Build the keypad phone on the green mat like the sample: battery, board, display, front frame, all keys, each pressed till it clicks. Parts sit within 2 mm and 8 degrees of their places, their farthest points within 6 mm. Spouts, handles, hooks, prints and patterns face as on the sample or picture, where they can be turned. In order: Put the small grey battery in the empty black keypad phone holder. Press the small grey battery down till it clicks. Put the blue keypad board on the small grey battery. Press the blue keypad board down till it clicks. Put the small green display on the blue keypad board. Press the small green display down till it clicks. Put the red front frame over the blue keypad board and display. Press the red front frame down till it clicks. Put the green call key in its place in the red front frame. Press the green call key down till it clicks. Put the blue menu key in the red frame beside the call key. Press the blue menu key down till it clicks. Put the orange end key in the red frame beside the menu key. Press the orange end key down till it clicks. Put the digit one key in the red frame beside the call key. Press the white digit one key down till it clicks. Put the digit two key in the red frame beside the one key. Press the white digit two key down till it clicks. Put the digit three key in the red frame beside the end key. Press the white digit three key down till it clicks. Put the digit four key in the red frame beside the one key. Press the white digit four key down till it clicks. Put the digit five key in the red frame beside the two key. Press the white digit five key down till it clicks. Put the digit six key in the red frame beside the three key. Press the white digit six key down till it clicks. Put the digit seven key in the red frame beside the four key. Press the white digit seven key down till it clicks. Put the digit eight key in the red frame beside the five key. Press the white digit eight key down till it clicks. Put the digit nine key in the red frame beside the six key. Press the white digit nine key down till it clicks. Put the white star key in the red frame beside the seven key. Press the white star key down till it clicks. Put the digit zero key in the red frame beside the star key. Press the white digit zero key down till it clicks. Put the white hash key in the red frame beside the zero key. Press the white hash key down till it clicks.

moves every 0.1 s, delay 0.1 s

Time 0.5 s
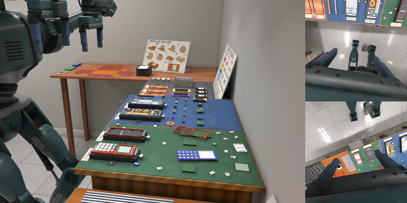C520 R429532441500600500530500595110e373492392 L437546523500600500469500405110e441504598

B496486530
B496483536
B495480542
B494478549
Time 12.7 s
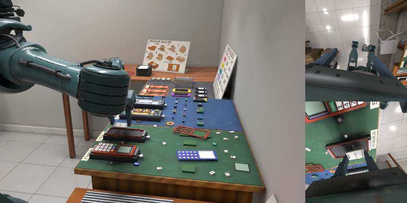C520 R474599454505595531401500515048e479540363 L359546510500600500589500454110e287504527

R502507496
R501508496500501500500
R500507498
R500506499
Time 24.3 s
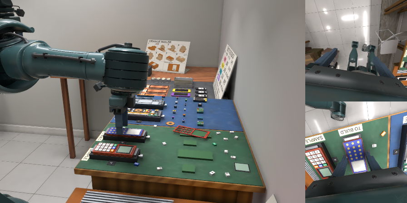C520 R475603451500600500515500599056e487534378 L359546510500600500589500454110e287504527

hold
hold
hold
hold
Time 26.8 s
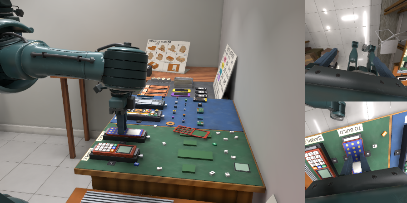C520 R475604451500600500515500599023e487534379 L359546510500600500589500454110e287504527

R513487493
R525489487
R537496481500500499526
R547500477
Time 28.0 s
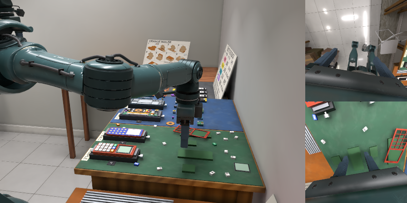C520 R528600424499600500517500599049e481537366 L359546510500600500589500454110e287504527

R555501473499501499500
R551505475
R543511479
R530512485
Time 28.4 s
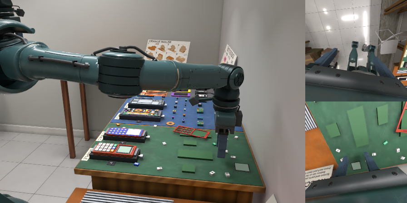C520 R551601412499600500518500598049e486535376 L359546510500600500589500454110e287504527

R520510491e509498524
R510506497e505499515
R503503500500501500500e502500505
Re502501502
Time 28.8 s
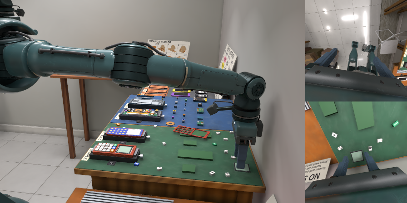C520 R560605408500600500518500598049e490534386 L359546510500600500589500454110e287504527

R500501501
hold
hold
hold
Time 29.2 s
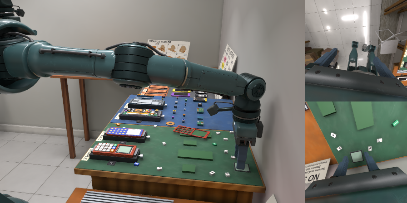C520 R561606408500600501519499598049e490534387 L359546510500600500589500454110e287504527

R500503500
R500505501
R500507501
R500508501
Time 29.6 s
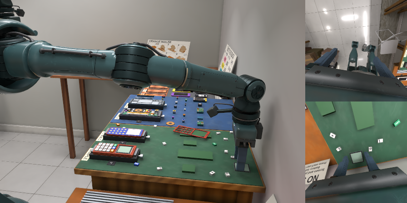C520 R561607408500600500519500598049e490534387 L359546510500600500589500454110e287504527

R501506501
R501504500
hold
hold
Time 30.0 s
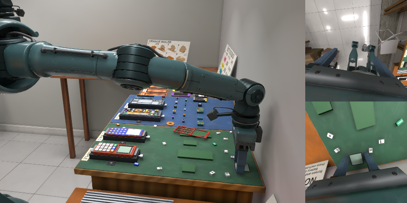C520 R561610408500600500519500598049e491535389 L359546510500600500589500454110e287504527

R500500500500500500487
hold
hold
hold
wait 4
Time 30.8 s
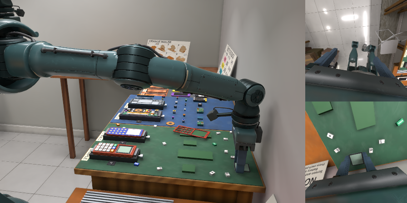C520 R561610408500600500519500598039e491535389 L359546510500600500589500454110e287504527

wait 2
R498494501
R495486503
R486480508
R476478514
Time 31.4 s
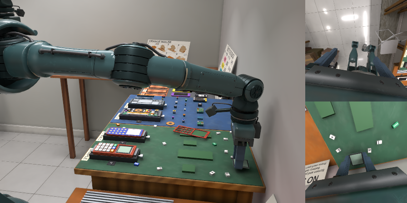C520 R559606409500600500519500598039e490534386 L359546510500600500589500454110e287504527

R464484521500499500500
R453493526
R447498530500499500500
R444499531e488509482
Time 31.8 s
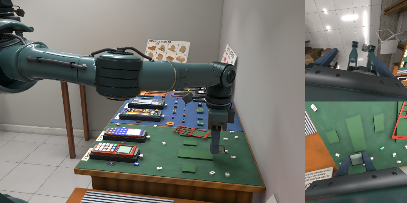C520 R542600418501600500518500598039e484535372 L359546510500600500589500454110e287504527

R444500531501499501500e492508487
R444501531e494504491
R443501530500499502500e498501497
R443501531500499502500
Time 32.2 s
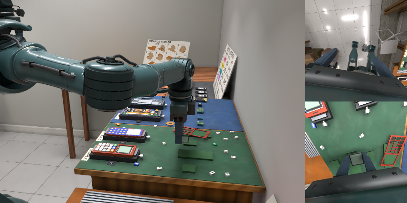C520 R518600431501600500517500598039e481538365 L359546510500600500589500454110e287504527

R444501531
R445501530500499501500
R450501527
R457501523501499502500
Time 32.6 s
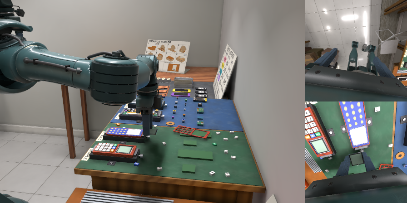C520 R494600444501600500516500599039e483537369 L359546510500600500589500454110e287504527

R470501516
R482501509500499501500
R491502504
hold
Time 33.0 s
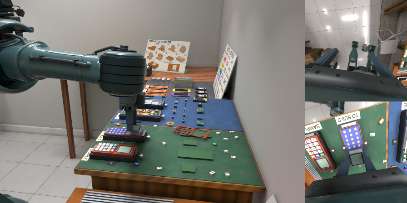C520 R482600450500600500515500599039e486535375 L359546510500600500589500454110e287504527

R500501500
hold
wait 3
R500502500
R500504500
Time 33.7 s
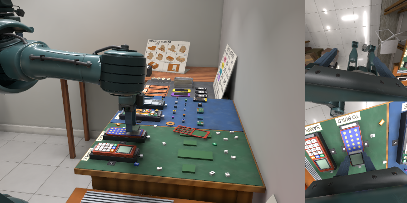C520 R482601450500600500515500599039e486535375 L359546510500600500589500454110e287504527

R500506500
R500506500
R500505500
R500503500
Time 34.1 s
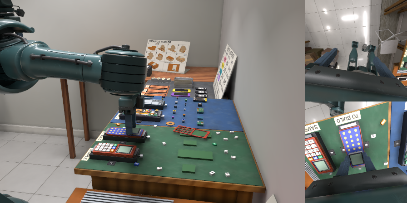C520 R482603450500600500515500599039e486535376 L359546510500600500589500454110e287504527

R500502500
hold
hold
R500500500500500500510
R500500500500500500506
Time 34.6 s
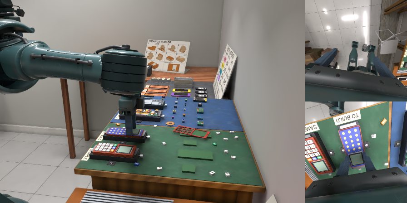C520 R482604450500600500515500599039e486535376 L359546510500600500589500454110e287504527

hold
hold
R500499500
R500496500
R502495500
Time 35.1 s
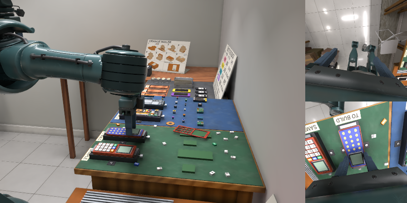C520 R482603450500600500515500599045e486535376 L359546510500600500589500454110e287504527

R506497499
R507499498
hold
R501500500
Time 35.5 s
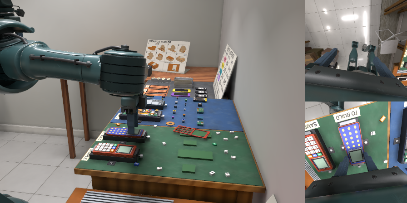C520 R484602450500600500515500599045e486535375 L359546510500600500589500454110e287504527

R500500500500500500476
hold
hold
hold
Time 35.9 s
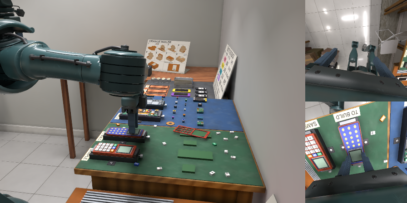C520 R484602450500600500515500599028e486535375 L359546510500600500589500454110e287504527

hold
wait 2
R500502500
R500504500
R501506500
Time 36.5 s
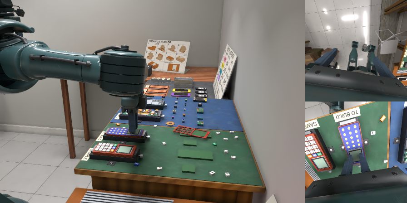C520 R484602450500600500515500599021e486535375 L359546510500600500589500454110e287504527

R501506500
R501507500
hold
R500508499
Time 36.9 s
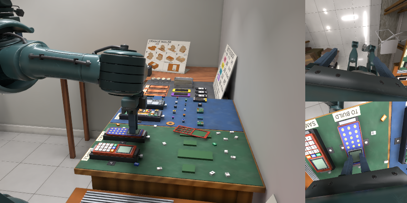C520 R484603450500600500515500599021e486535375 L359546510500600500589500454110e287504527

hold
hold
R500501500
R502496500
R508491502500501500500
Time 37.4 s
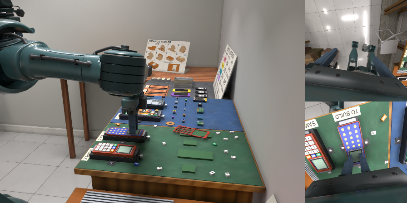C520 R484603450500600500515500599021e486535375 L359546510500600500589500454110e287504527

R515489503500503500540
R527494506500506500540
R539499508500508500540
R549501509500509500500
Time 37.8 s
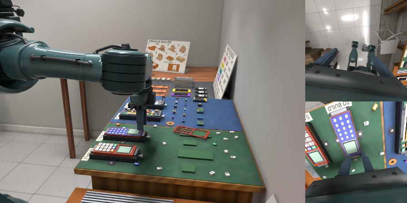C520 R494600452500600500521500598038e487534376 L359546510500600500589500454110e287504527

R554500511500510499500e508492521
R556500511500510499500e509490526 Le500498500
R556501510500510499500e508491530
R550504509500509499500
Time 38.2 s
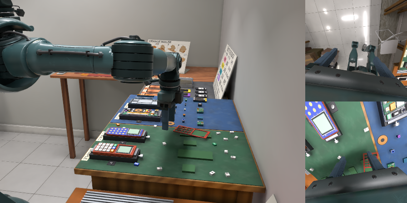C520 R517600457500600500536500593064e490531386 L359546510500600500589500454110e287503527

R540506508500508499500
R528509505500506500500
R517509503500503500500
R508506501500501499500
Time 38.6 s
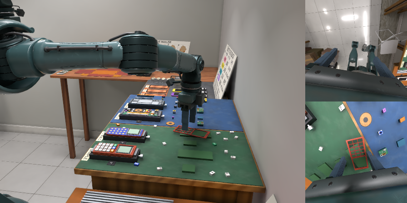C520 R532603460499600500545500589064e492530398 L359546510500600500589500454110e287504527

R502502501
R500501500
hold
hold
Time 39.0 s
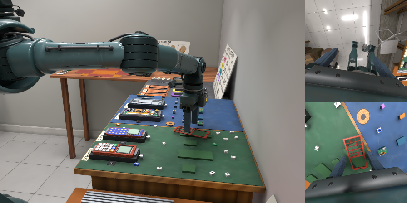C520 R533604460500600500546500589064e492530399 L359546510500600500589500454110e287504527

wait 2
R499503501
R499506501
R499508501
R499508501
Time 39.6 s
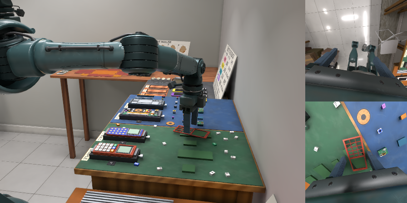C520 R533605460500600500546500589064e492531400 L359546510500600500589500454110e287504527

R499506501
R500504500
hold
hold
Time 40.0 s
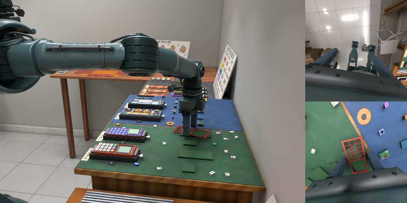C520 R533608461500600500546500589064e492531400 L359546510500600500589500454110e287504527

R500500500500500500487
hold
hold
hold
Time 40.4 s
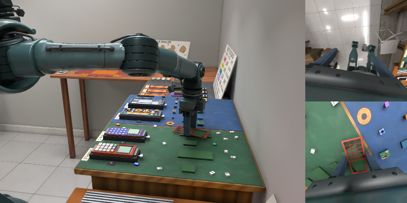C520 R533608461500600500546500589054e492531400 L359546510500600500589500454110e287504527

hold
R500500500500500500497
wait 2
R498494500
R495487499500499500500
R487481498500498500500
R475480497500496500500
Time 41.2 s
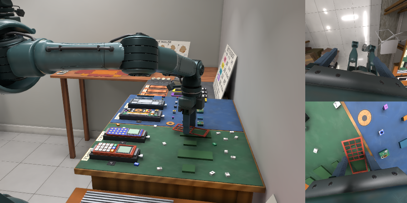C520 R532606460500600500545500589054e492531399 L359546510500600500589500454110e287504527

R462486494500494500500
R450494492500492500500
R444499491500491501500
R441500491500490501500
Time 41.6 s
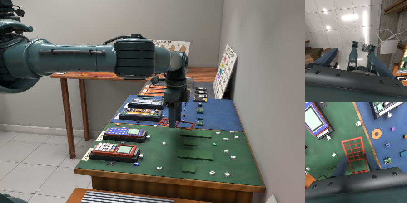C520 R516600458501600500537500593054e490531388 L359546510500600500589500454110e287504527

R441500491500490501500
R441500491500491501500
R447500491500492501500
R456501492500493501500
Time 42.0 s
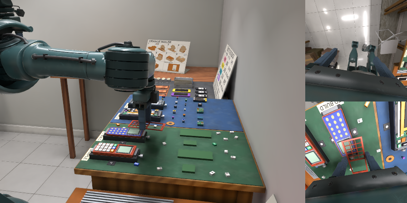C520 R491600453501600500523500597054e487534378 L359546510500600500589500454110e287504527

R469502495500495501500
R482502497500497501500
R492502499
R497502500
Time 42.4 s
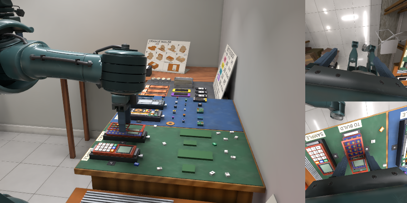C520 R477600451501600500516500599054e486534376 L359546510500600500589500454110e287504527

hold
R500501500
hold
hold
hold
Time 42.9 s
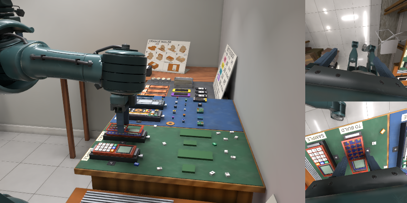C520 R476601450500600500515500599054e486534376 L359546510500600500589500454110e287504527

R500502501
R500504502
R500505501
R500506501500499500500
R500505501
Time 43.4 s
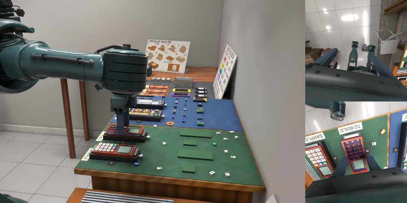C520 R476602451500600500515500599054e487534377 L359546510500600500589500454110e287504527

R500503500
hold
hold
R500500500500500500506
